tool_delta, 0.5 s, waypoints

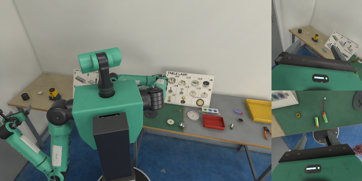R -180 936 1052, 1 100 -1, 98 -1 -20, 77. L -748 771 779, -24 21 95, 94 -19 28, 110. Base. Camera 1945, -1 62 78, 100 2 0

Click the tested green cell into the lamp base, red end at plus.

R500500607501500500471 L500500500500500500500 B500500500
